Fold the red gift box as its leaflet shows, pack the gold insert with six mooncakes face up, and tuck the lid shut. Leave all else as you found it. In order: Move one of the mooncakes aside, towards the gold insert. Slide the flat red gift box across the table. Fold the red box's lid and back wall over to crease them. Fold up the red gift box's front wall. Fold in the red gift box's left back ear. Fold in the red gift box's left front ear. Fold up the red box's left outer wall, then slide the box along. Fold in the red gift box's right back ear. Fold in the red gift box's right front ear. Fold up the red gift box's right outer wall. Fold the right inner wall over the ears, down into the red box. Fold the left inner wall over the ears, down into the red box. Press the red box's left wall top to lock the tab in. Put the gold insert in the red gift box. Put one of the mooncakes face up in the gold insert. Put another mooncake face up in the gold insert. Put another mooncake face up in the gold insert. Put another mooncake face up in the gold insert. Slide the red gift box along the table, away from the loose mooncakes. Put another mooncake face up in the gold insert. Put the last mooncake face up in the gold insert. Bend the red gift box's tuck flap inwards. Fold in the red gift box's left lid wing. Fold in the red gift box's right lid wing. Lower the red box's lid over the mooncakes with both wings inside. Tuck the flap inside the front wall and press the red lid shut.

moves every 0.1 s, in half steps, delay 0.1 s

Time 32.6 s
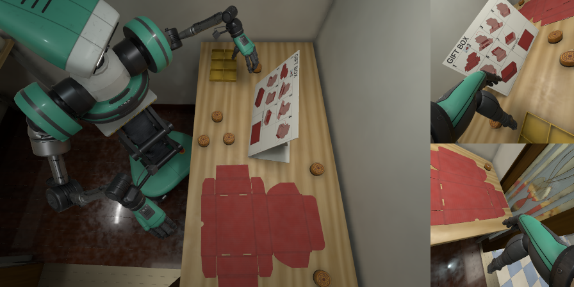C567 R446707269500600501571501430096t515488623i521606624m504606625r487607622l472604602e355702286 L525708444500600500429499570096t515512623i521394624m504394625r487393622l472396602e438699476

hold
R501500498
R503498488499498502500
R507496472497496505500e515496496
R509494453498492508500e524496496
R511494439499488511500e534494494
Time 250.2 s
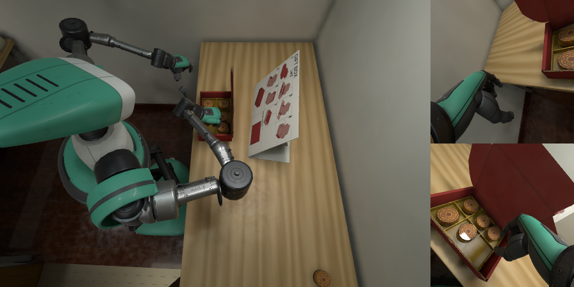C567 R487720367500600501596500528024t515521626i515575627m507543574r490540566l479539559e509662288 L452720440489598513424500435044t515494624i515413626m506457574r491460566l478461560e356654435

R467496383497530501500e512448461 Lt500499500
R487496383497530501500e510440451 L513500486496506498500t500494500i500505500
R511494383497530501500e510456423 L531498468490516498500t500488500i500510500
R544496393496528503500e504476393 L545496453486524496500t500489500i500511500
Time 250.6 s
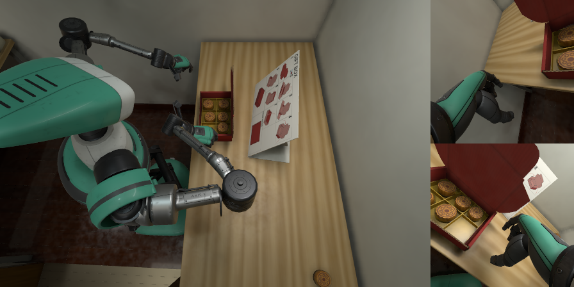C567 R482718345501600501600499509048t515504625i515590626m506543574r490540566l479539559e511655279 L453720439489599513423500436042t515493624i515414626m506457574r491460566l478461560e357654435

R572498404496528503500e495490376 L547496447484526497500t500490500i500511500
R589498416497530501500e486490376 L547496447485526495500t500491500i500513500
R593498420497530501500e475490384 L546498449483526494500t500491500i500513500
R595498426500528500500e467494393 L546496451483526494500t500491500
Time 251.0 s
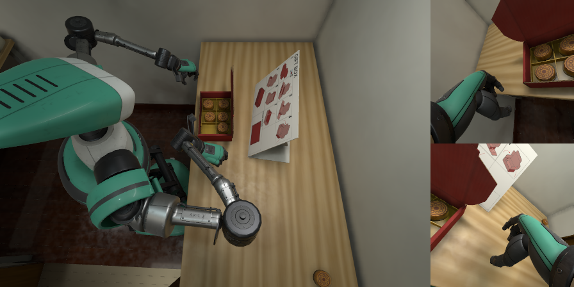C567 R494718325499600499599501490048t515504625i515590626m506543574r490540566l479539559e510651256 L462720429493600504413496450022t515479625i515428626m506457574r491460566l478461560e363654437

R597498427500528500500e462496402 L547496452485524495500t500490500i500507500
R597498427498528499500e463500416 L548498450485524495500t500497499i501506498m500500499l500500499
R595498426498528499500e463502434 L548498450484524497500t500501500i500503500m500499500
R595498426498528499500e465504443 L546500451484526497500t500497500m500500501
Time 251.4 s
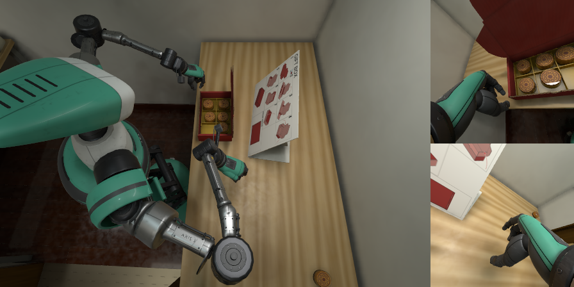C567 R513717311499600499596501471048t515504625i515590626m506543574r490540566l479539559e503650236 L472719418496600494406494466005t515469624i516440626m506457574r491460566l478461560e370654439

R595496426500530500500e467500449 L547502452485526495500t500496499i500503499m499500500
R595496426500530500500e473498463 L547508452483526494500t500499500i500500499m500501500
R596498428498528499500 L549512453483524494500t500499500i500499500
R596498428498528499500 L548518454485524495500
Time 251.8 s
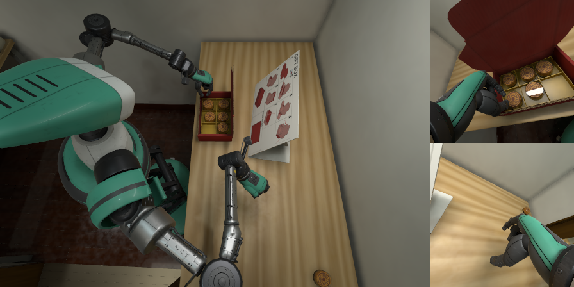C567 R532717296498600499588501452048t515504625i515590626m506543574r490540566l479539559e497651226 L482720408497599484401494485002t515467624i516443625m506456574r491460566l478461559e380655440

R597496427498528499500 L547524458485524495500
R595496426500528500500 L536536466488518497500
R594496427499528497500 L524552478
R594496427499528497500 L510544487
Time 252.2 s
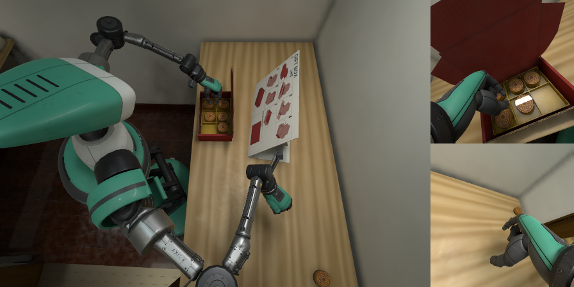C567 R552717281497600499577501436048t515504625i515590626m506543574r490540566l479539559e495651223 L491725399496597475400496501003t515467624i516440625m506457574r491460566l478461559e390658440

R594498427498528499500e514494518 L503524495
R592498424500528500500e519494525
R588498418499528497500e517494524
R574500409498528499500
